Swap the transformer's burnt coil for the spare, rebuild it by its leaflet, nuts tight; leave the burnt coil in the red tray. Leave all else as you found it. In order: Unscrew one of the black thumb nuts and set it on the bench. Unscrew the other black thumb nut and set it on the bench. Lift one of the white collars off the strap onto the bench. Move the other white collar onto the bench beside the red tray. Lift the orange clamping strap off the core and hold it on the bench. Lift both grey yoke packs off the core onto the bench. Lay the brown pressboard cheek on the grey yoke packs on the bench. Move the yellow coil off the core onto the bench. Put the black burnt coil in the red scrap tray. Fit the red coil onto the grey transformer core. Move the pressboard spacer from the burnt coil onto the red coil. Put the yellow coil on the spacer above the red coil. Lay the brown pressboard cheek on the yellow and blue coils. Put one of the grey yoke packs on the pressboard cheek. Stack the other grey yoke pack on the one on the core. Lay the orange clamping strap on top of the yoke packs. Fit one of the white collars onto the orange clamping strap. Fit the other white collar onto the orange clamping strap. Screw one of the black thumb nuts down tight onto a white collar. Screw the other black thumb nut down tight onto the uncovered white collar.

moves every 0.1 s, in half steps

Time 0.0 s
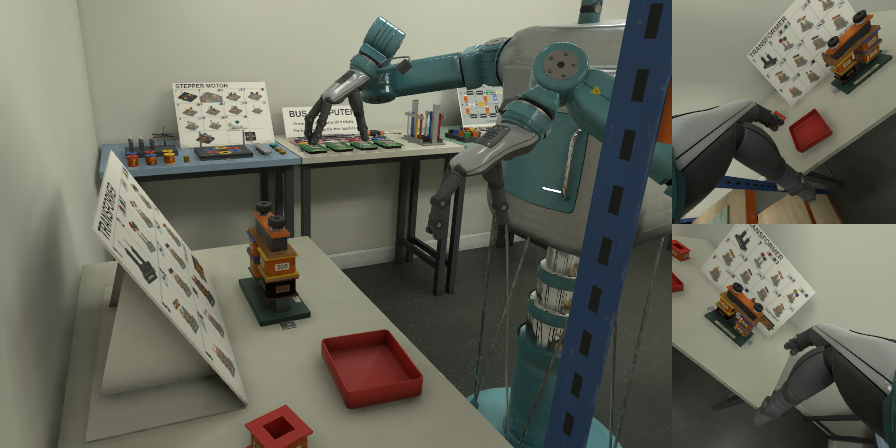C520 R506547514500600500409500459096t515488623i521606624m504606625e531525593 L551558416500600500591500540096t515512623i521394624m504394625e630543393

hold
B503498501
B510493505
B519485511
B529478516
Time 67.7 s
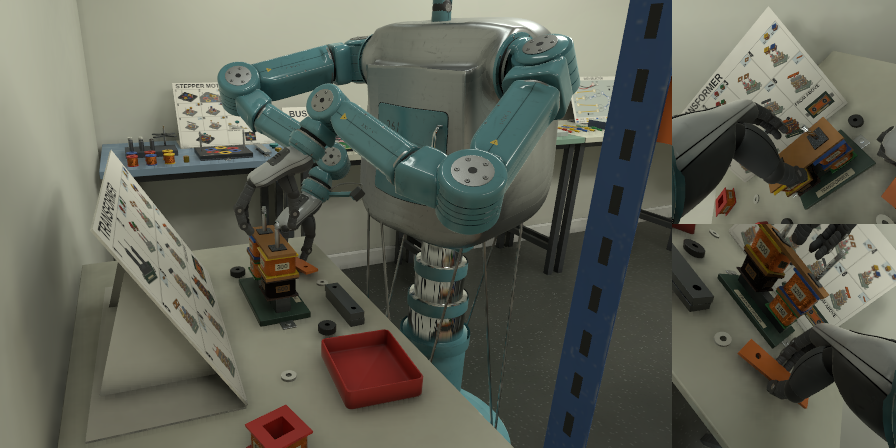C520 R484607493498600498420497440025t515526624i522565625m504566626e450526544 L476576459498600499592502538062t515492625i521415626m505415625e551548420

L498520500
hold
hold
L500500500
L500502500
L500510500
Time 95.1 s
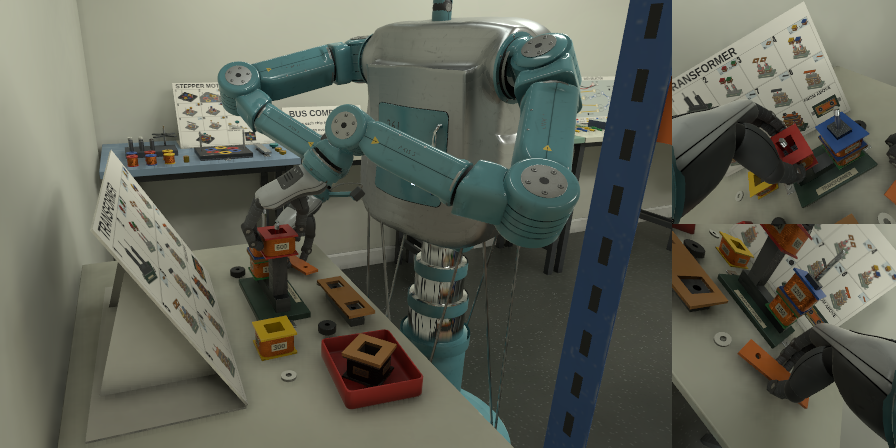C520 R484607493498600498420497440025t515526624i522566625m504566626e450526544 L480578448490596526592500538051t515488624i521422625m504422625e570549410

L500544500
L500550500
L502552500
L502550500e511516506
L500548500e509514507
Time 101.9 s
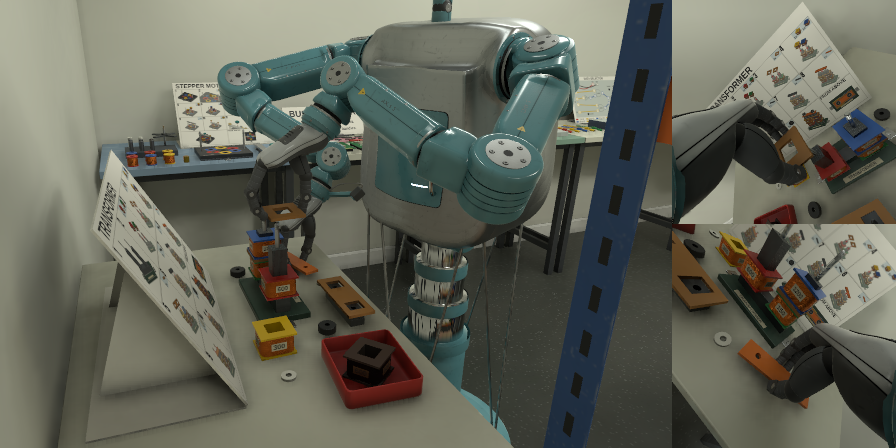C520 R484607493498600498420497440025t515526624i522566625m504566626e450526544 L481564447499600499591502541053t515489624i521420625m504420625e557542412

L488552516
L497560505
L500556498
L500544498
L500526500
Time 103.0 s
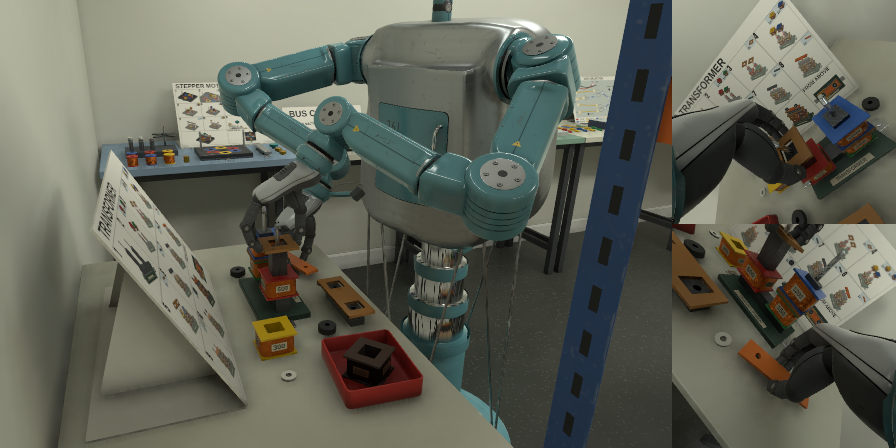C520 R484607493498600498420497440025t515526624i522566625m504566626e450526544 L480579449500600497593501537053t515489624i521420625m504420625e559548415

L498512502
L500522500
L502532500e508506501
L502540500
L500544500
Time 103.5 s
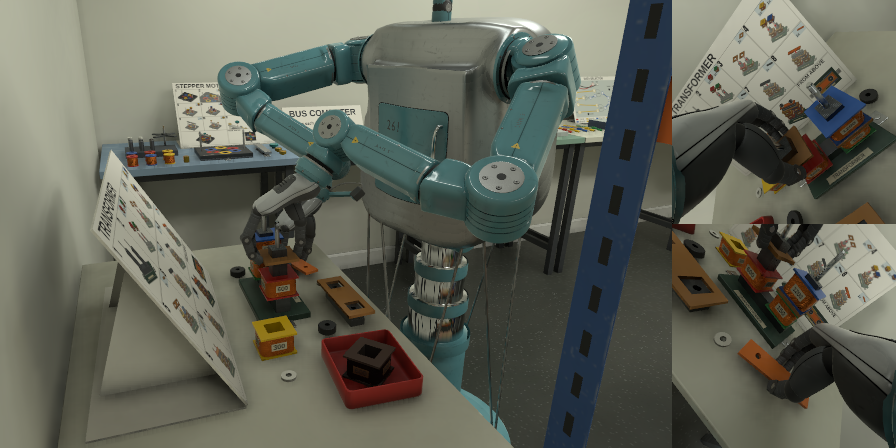C520 R484607493498600498420497440025t515526624i522566625m504566626e450526544 L480586449500600496593502536053t515489624i521420625m504420625e560550415

L500538500
L500526500t500492499i499505499m500504499
L500514500t500497500i500502500m500501500
Lt500501500i500499500m500499500
Lt500501500i500498500m500498500
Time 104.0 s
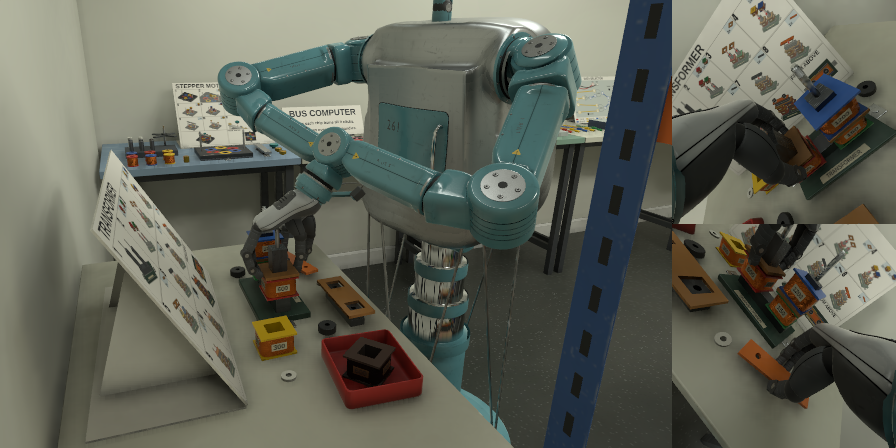C520 R484607493497600498420497440025t515526624i522566625m504566626e450526544 L480591449500600496593502536056t515490624i521419625m504419625e562552416

Lt500501500i500498500m500498500
Lt500502500i500497500m500497500
Lt500505500i500494500m500494500
Lt500506500i500492500m500492500
hold
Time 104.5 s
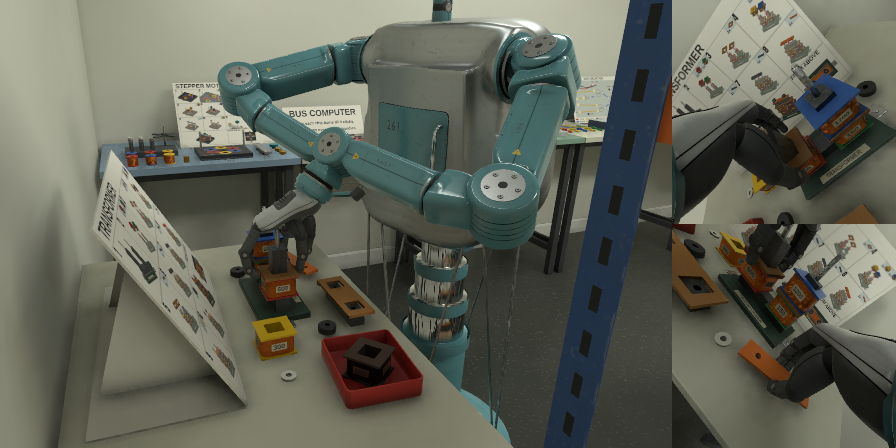C520 R484607493498600498420497440025t515526624i522566625m504566626e450526544 L480591449500600496593502536069t515495624i521412625m504412625e562552416

hold
hold
hold
L502484500
L502468498t500499500i500501500
L499462484m500501500
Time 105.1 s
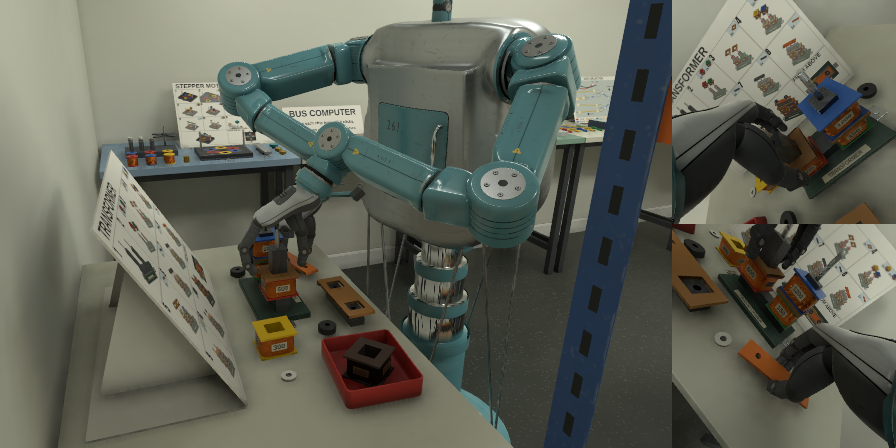C520 R484607493498600498420497440025t515526624i522566625m504566626e450526544 L480588449500600496593502536072t515497624i521410625m504410625e561551416

L500470464502498500500
L504490437
L505510416504498499500
L505520408504498499500e548484470
L503522408504498501500e543484475
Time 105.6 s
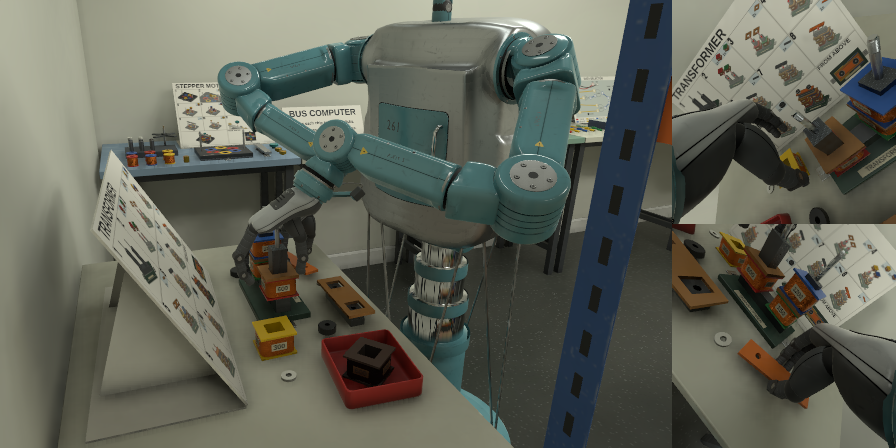C520 R484607493498600498420497440025t515526624i522566625m504566626e450526544 L481587432501600498593500537071t515496624i521411625m504411625e569547409

L504530424
L503542445502498500500
L501546471
L500542490
L500526500
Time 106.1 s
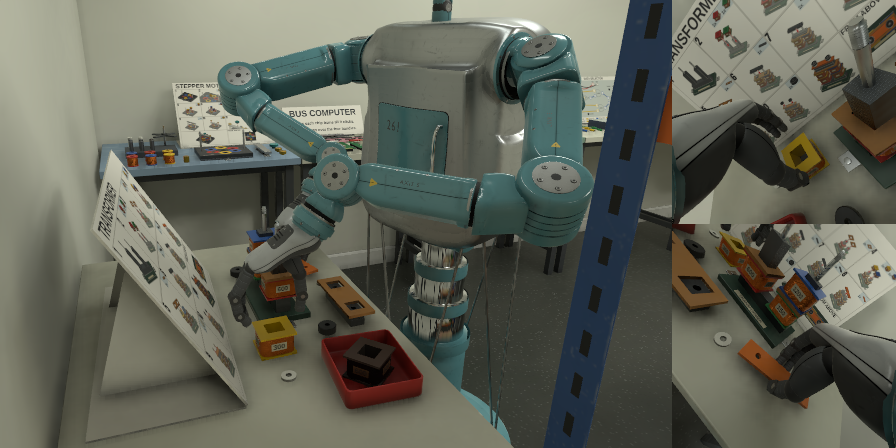C520 R484607493498600498420497440025t515526624i522566625m504566626e450526544 L481597420501600500592499538070t515496624i521411625m504411625e574548408

hold
hold
hold
L500518500
L500536500t500497500i500503500m500503500
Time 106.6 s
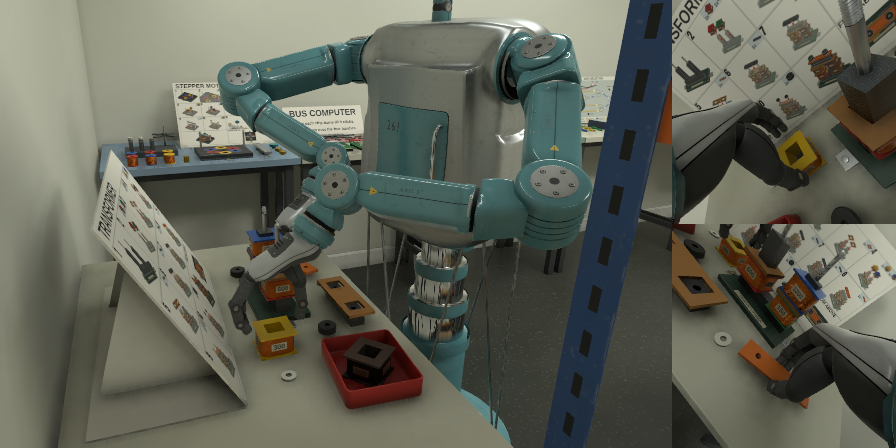C520 R484607493498600498420497440025t515526624i522566625m504566626e450526544 L481600420501600500592500538070t515496624i521411625m504411625e574549409

L500542500t500495500i500505500m500505500
L500532502t500495500i500505500m500505500
L500518502t500495500i500505500m500505500
L500506500t500496500i500505500m500505500
Lt500496500i500505500m500505500
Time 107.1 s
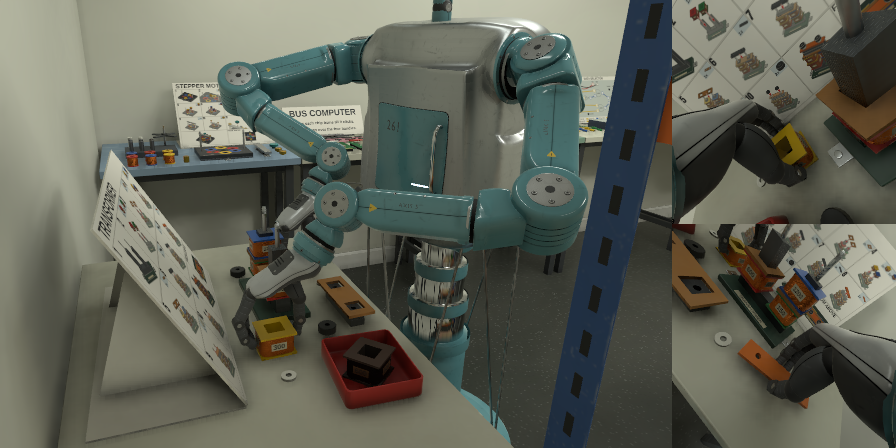C520 R484607493498600498420497440025t515526624i522566625m504566626e450526544 L481606420500600500592500538056t515489624i521419625m504419626e574552411

Lt500496500i500505500m500505500
Rt499515496m500495498 Lt500501500i500505500m500505500
Lt500496500i500502500m500501500
Lt500487499i500506499m500503499
Lt501478497i499510498m500504498
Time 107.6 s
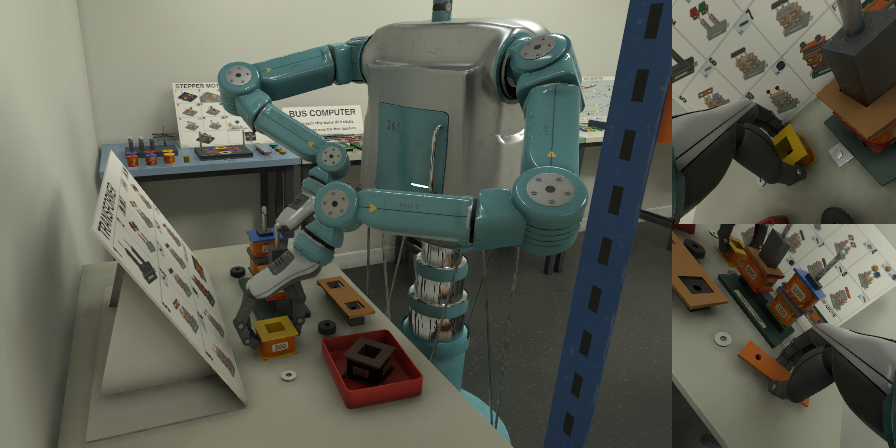C520 R484607493498600498420497440025t514526624i522566625m504567626e450526544 L481606420500600500592500538052t515488624i521421625m504421626e574552411

Lt501479497i499511498m500506498
L500496500t501479497i499513498m500508498
L500474500i500514498
Rt502515496m500493498 L498446502
L498418512e493468483
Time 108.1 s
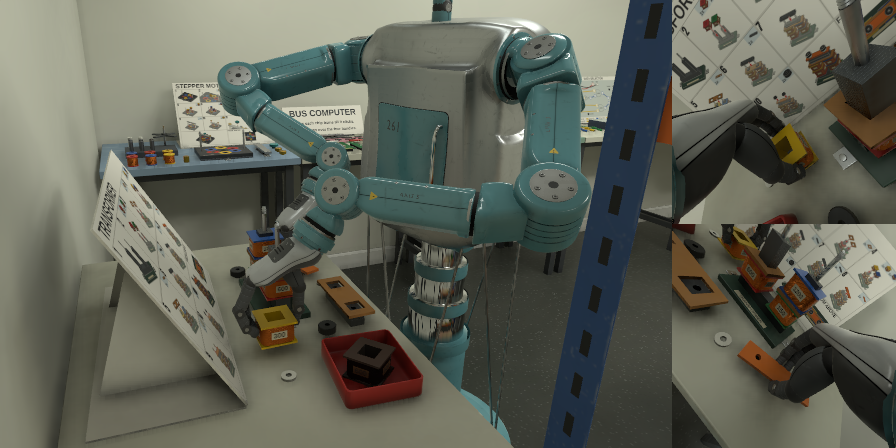C520 R484607493498600498420497440025t514526624i522566625m504567626e450526544 L481599420500600500592500538051t515487624i521422625m504421625e574550410

L498402525e485464482
L497396533e479464485
L498396535e474466490
L498396535e468464493
L498398535e465462494
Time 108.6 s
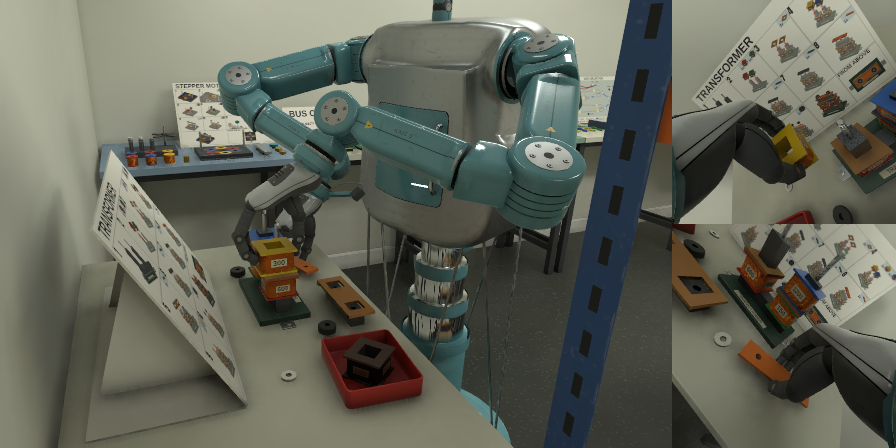C520 R484607493498600498420497440025t514526624i522566625m503566626e450526544 L481572429500600500592500538051t515487624i521422625m504421625e569541406

L498402537e461462498
L497412543e458464503
L496442563e453478512
L496478578
L497514569
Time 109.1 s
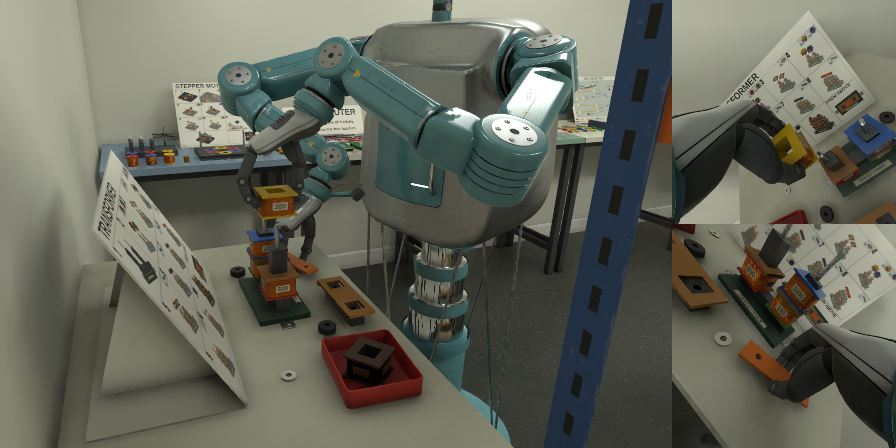C520 R484607493498600498420497440025t514526624i522566625m503566626e450526544 L480558444500600500592500538051t515487624i521422625m504421625e557534409

L498538551
L500558526
L500562510
Rt503515496m500494498 L500556500
L500546500
